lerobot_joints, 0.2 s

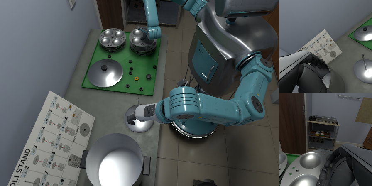R joints 128 42 -137 130 -89 104 47, 367 -364 108, 37 -40 -84, -73 -68 0, 7, tips 18 31 107, 18 61 109, 6 44 67. L joints 120 37 -74 50 95 -94 -7, 604 300 368, -14 -3 -99, -88 45 11, 96, tips 15 12 123, 21 -106 124, 4 -106 125. Torso joints 282. Base. Camera 717 536 989, -17 -49 -86, -93 36 -2
{"right_j1.pos": 127.8, "right_j2.pos": 41.9, "right_j3.pos": -137.3, "right_j4.pos": 130.2, "right_j5.pos": -89.4, "right_j6.pos": 104.2, "right_j7.pos": 47.2, "right_grip.pos": 7, "right_thumb_x.pos": 18.1, "right_thumb_y.pos": 30.7, "right_thumb_z.pos": 106.9, "right_index_x.pos": 17.9, "right_index_y.pos": 61.4, "right_index_z.pos": 108.7, "right_middle_x.pos": 6.2, "right_middle_y.pos": 43.6, "right_middle_z.pos": 66.8, "left_j1.pos": 119.7, "left_j2.pos": 36.7, "left_j3.pos": -73.7, "left_j4.pos": 50.2, "left_j5.pos": 95.3, "left_j6.pos": -93.6, "left_j7.pos": -7.3, "left_grip.pos": 100, "left_thumb_x.pos": 15.2, "left_thumb_y.pos": 11.9, "left_thumb_z.pos": 123.1, "left_index_x.pos": 21.2, "left_index_y.pos": -105.6, "left_index_z.pos": 124.2, "left_middle_x.pos": 4.1, "left_middle_y.pos": -106.2, "left_middle_z.pos": 125.3, "t1.pos": 281.5, "forward.pos": 0.0, "left.pos": 0.0, "turn_left.pos": 0.0}

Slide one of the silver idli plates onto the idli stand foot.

{"right_j1.pos": 129.2, "right_j2.pos": 36.3, "right_j3.pos": -132.1, "right_j4.pos": 130.8, "right_j5.pos": -87.2, "right_j6.pos": 105.5, "right_j7.pos": 44.0, "right_grip.pos": 0, "right_thumb_x.pos": 18.1, "right_thumb_y.pos": 35.1, "right_thumb_z.pos": 104.4, "right_index_x.pos": 18.8, "right_index_y.pos": 55.9, "right_index_z.pos": 105.7, "right_middle_x.pos": 6.2, "right_middle_y.pos": 43.5, "right_middle_z.pos": 64.7, "left_j1.pos": 119.7, "left_j2.pos": 36.6, "left_j3.pos": -73.7, "left_j4.pos": 50.0, "left_j5.pos": 95.3, "left_j6.pos": -93.6, "left_j7.pos": -7.4, "left_grip.pos": 100, "left_thumb_x.pos": 15.1, "left_thumb_y.pos": 11.9, "left_thumb_z.pos": 123.1, "left_index_x.pos": 21.2, "left_index_y.pos": -105.6, "left_index_z.pos": 124.3, "left_middle_x.pos": 4.1, "left_middle_y.pos": -106.1, "left_middle_z.pos": 125.3, "t1.pos": 281.6, "forward.pos": 0.0, "left.pos": -0.1, "turn_left.pos": 0.0}
